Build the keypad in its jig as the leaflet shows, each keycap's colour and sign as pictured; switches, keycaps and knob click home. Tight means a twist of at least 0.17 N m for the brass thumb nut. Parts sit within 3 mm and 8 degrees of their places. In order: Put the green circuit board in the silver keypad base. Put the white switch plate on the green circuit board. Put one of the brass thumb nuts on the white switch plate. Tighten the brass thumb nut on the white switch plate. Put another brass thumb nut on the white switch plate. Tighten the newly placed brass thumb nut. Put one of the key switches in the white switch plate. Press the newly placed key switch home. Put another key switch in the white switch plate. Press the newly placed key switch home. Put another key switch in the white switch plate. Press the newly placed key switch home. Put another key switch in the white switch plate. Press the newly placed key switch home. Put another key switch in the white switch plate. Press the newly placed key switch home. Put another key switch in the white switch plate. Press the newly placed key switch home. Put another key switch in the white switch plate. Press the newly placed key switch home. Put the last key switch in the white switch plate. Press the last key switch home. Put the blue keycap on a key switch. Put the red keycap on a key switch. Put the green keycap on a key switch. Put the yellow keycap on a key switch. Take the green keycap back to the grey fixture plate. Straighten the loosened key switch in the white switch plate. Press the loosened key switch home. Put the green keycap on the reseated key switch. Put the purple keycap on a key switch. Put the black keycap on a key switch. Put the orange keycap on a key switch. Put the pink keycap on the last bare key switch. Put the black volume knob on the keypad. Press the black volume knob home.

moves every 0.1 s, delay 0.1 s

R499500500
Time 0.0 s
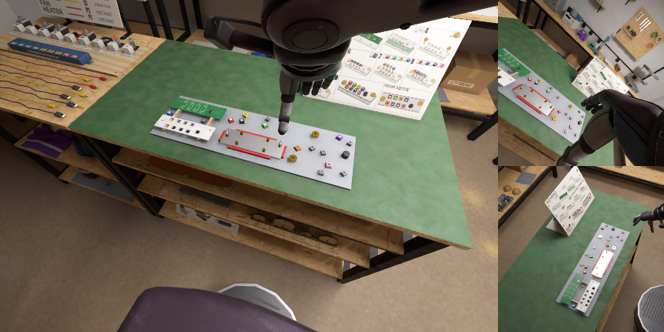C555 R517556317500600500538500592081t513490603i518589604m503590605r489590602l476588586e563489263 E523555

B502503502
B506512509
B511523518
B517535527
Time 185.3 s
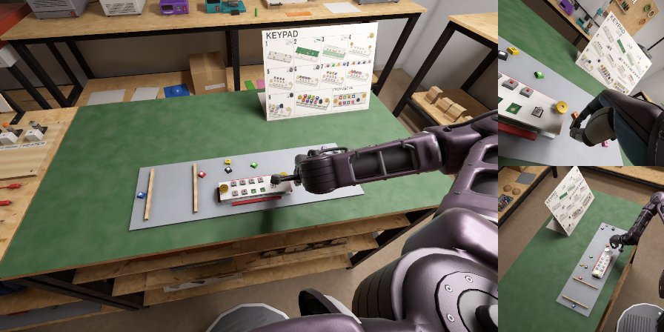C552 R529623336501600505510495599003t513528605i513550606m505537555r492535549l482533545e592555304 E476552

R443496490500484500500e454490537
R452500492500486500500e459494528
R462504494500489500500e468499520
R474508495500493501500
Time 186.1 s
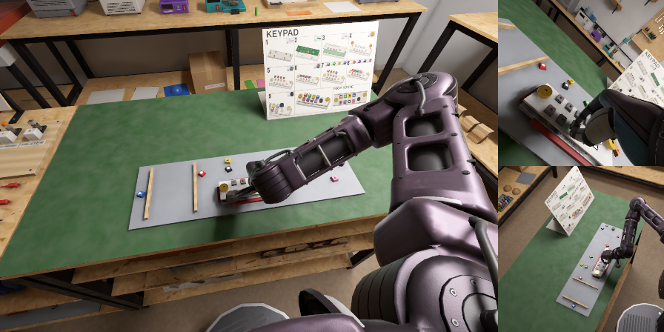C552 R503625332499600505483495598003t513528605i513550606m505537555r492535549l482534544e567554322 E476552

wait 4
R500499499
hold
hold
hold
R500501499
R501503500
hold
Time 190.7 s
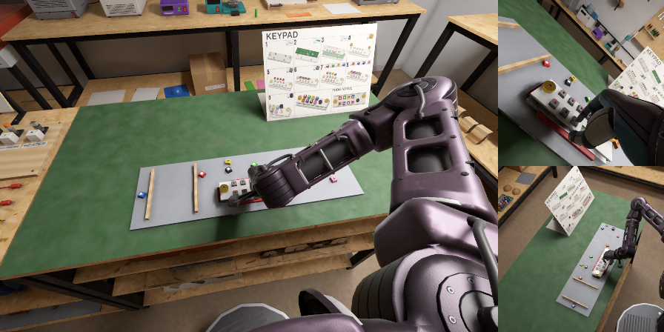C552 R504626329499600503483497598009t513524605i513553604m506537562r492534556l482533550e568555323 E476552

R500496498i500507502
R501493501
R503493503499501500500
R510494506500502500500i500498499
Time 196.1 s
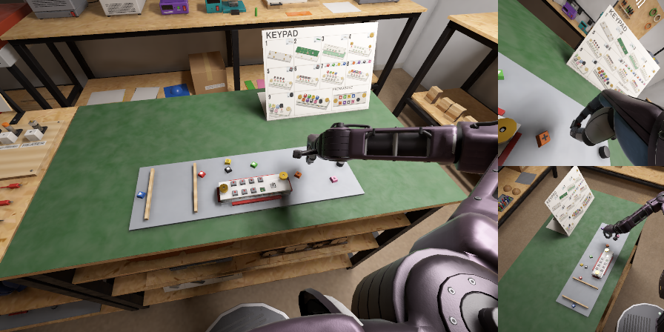C552 R541623354500600506503494600003t513529604i513551605m506537554r491534549l482534544e597554298 E476552

R442493462499489500500r500501499
R447496466499490500500
R453499470500491500500e470502528
R463503476500493500500e472501524
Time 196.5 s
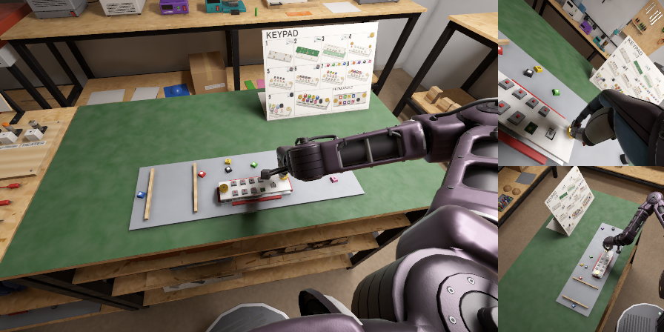C552 R520621340500600505489495599003t513529604i513551605m506537554r491535549l482535544e588554308 E476552

R472507481500495500500
R481512487499497500500
R489515492499498500500
R495511497
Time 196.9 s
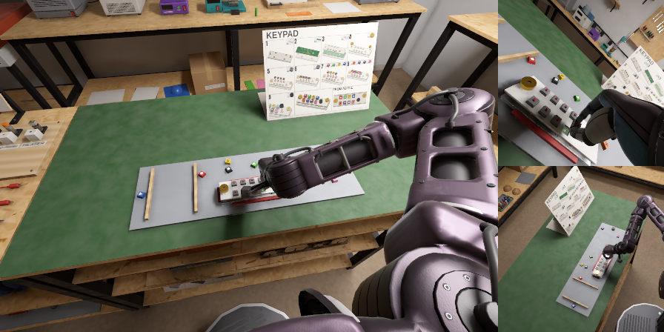C552 R510624333499600505483495598003t513529604i513551605m506537554r491535548l482535544e578556317 E476552

hold
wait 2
R500501498
hold
R501501498500501500500
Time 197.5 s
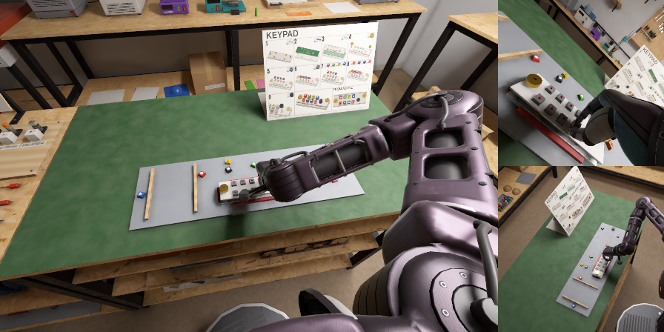C552 R509626333499600505483495598003t513529604i513551605m506537554r491535548l482535544e576558317 E476552

R500500499
R500501499
R499502499
R499503499
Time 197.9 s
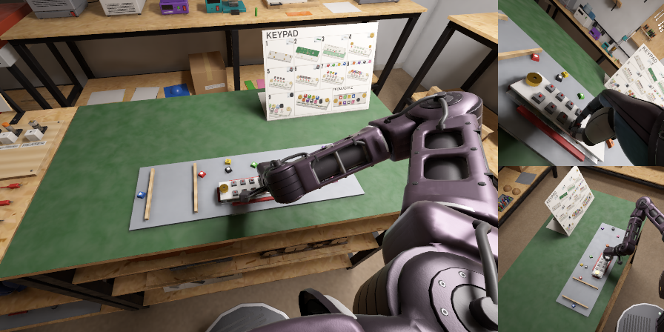C552 R509627333499600505483495599003t513529604i513551605m506537554r491535548l482535544e576558317 E476552

R499504499
hold
hold
hold
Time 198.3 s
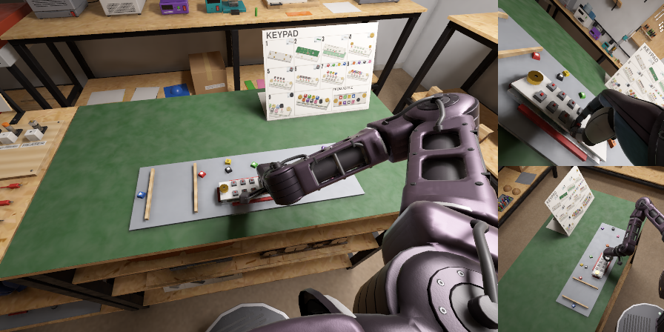C552 R509628333499600505483495599003t513529604i513551605m506537554r491535548l482535544e576559317 E476552

Rt500504499i501495499
Rt499500500i500499500
Rt500498500i500502500
Rt500496500i499504500
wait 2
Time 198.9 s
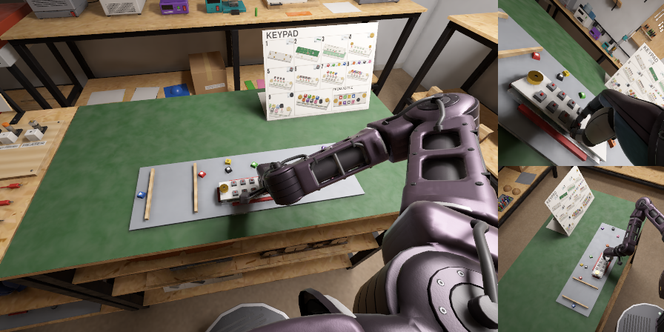C552 R509628333499600505483495599005t512527605i513553606m506537554r491535548l482535544e576559317 E476552

Ri500503500
hold
R499496500
R499490500i500502500
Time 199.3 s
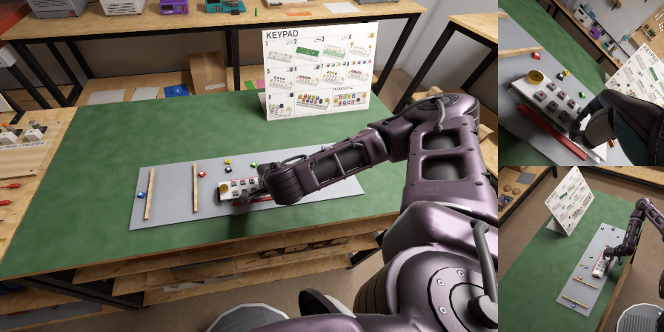C552 R509628333499600505483495599009t512525605i513555605m506537554r491535548l482535544e576559317 E476552

R500487497499500500500t500499500i499500500m500500502r500500502l500500501
R501490491496500500500i500499500m500499505r500499504l500500502
R501495489495500499500i500498500m500499506l500500503
R500500491r500500503l500498504
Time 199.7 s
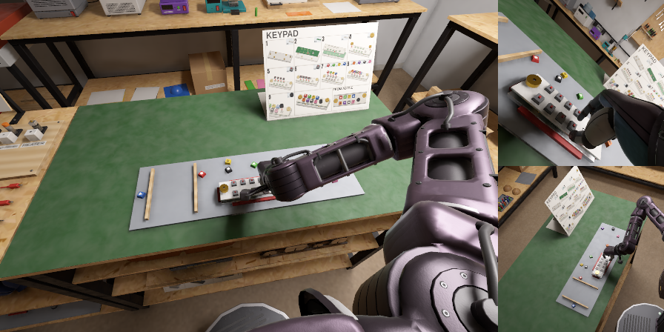C552 R510624331499600503484497599010t512524604i512557605m506537556r491535550l482535545e577557317 E476552

R500504494m499501503r500500503
R500508497m499500502r500500502
R501510499m500500502r500500502l501500501
R501512499m500500501r500500501l501500501
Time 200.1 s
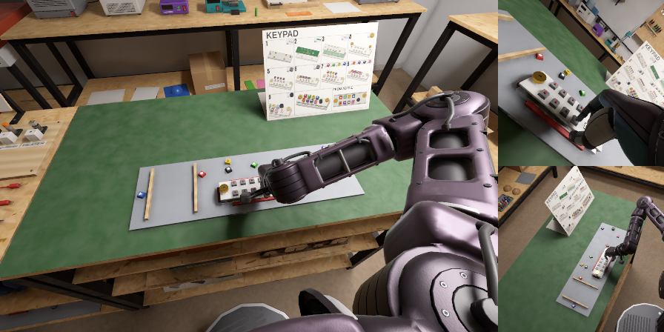C552 R510625329500600500484500599009t512524604i513555605m505536561r492534554l482533549e577558317 E476552

R502514499
hold
hold
Ri500502501
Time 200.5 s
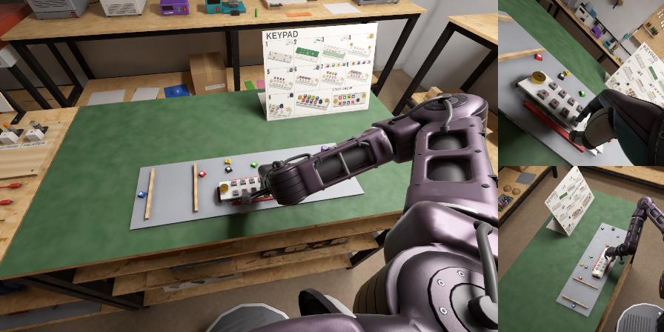C552 R510626330499600503483497599008t512524604i513553604m505536562r492534555l482533550e578559317 E476552

hold
R501511497t500496500i499508502
R500503497i499509502e499496502
R499495498i499509502
R497493500i499508502
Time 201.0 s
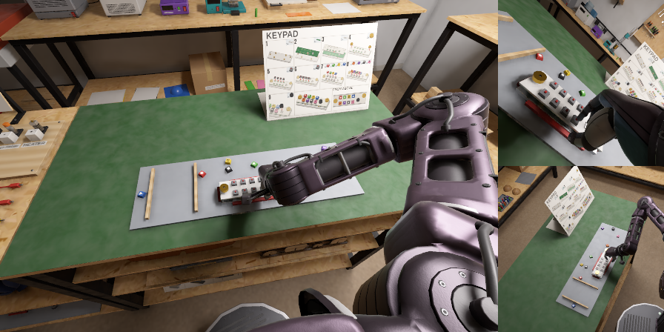C552 R510625329499600501483499599013t512521605i513557605m505536562r492534555l482533550e578558317 E476552

R494493500499501500500i500503500
R487495499i500498499e485491510
R480496499500502500500i500496499e470482518
R471498501501503500500
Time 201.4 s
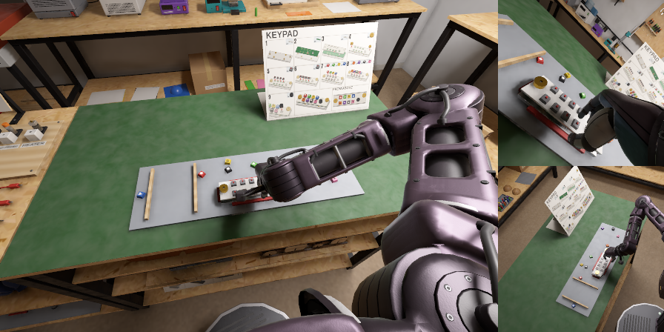C552 R507623329499600500484500599016t512520604i512561605m505536562r492534555l482533550e575556318 E476552

R464499501501505500500
R454500501501506500500i500499500e424471522
R447500501501507499500e417473516
R440501501501508499500e415478507
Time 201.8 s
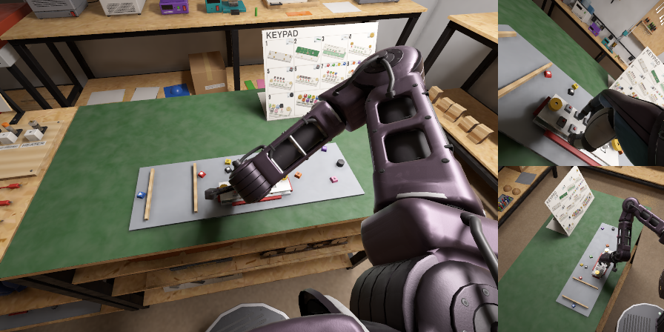C552 R492623330499600501491499600015t512520604i512559605m505536562r492534555l482533550e553546327 E476552

R435501501501508500500e412477496
R432501501501508500500e412479486
R429501501502508500500e422494481
R429501501502509500500e435509480
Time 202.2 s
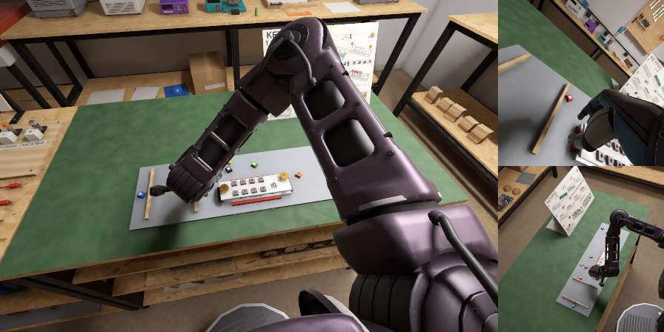C552 R468624331501600502503498600015t512520604i512559605m505536562r492534555l482533550e519538327 E476552

R431503500501508501500e447524481
R437503500501507501500e457531482
R443504500501507500500e458530478
R451504501502506500500
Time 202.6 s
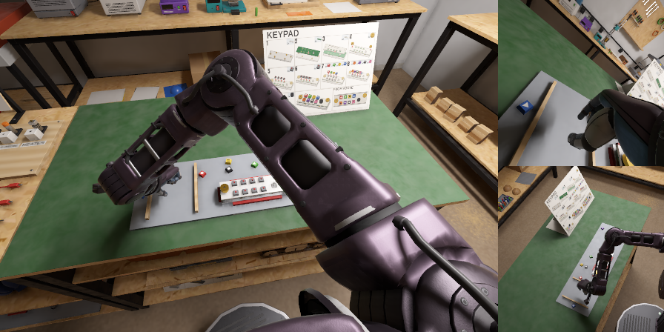C552 R442625331501600504514496599015t512520604i512559605m505536562r492534555l482533550e497545319 E476552

R458504500502505500500
R468504500501504500500
R476505500501503501500
R486506501
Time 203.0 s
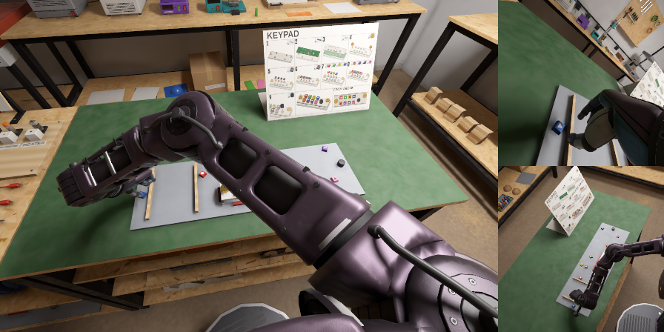C552 R426627331502600504521495598015t512520604i512559605m505536562r492534555l482533550e483554309 E476552

R492506500
R497504500
hold
hold
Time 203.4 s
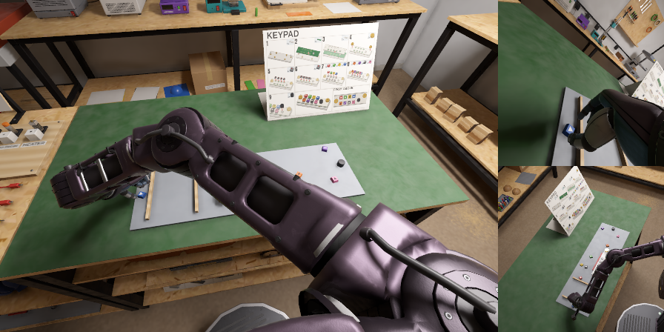C552 R423629332501600505522495597015t512520604i512559605m505536562r492534555l482533550e479558305 E476552

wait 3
R501499500
hold
R501500499
R501500499
